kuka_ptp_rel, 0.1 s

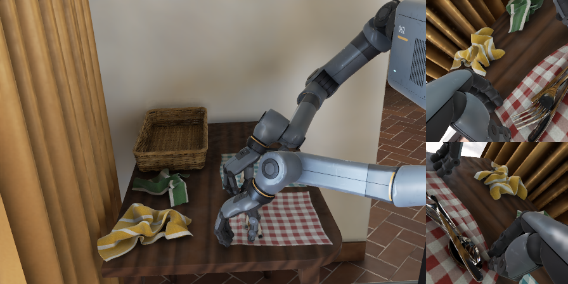R joints 35 30 -64 94 12 -61 60, 567 -6 16, 1 0 -100, 97 25 1, 0, tips 16 39 124, 24 51 125, 6 51 125, -13 47 121. L joints 23 49 -46 101 32 -54 36, 582 200 23, -6 1 -100, -96 27 6, 35, tips 16 -21 124, 26 -72 125, 6 -72 124, -15 -72 121. Torso joints 660. Base. Camera 647 1064 648, -1 -92 -40, -100 3 -4

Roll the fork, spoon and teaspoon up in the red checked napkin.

R: GRIP(0.1)
L: PTP_REL {A1 -0.03, A2 -0.08, A3 -0.05, A4 -0.14, A5 -0.08, A6 0.11, A7 -0.01}
L: GRIP(34.9)
